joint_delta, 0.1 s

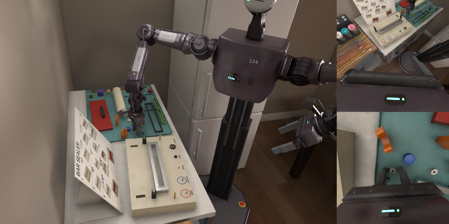R joints 38 94 -83 107 -46 -9 130, 275 -471 898, 0 0 -100, -50 -87 0, 34. L joints 137 66 -125 102 -63 53 48, 469 217 1288, -2 -67 -74, -100 3 0, 110. Torso joints 878. Base. Camera 1234 160 1830, -75 -34 -57, -46 89 6

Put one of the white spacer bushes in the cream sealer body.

R501499501499498501500479 L500499500499500500500500 B500500500
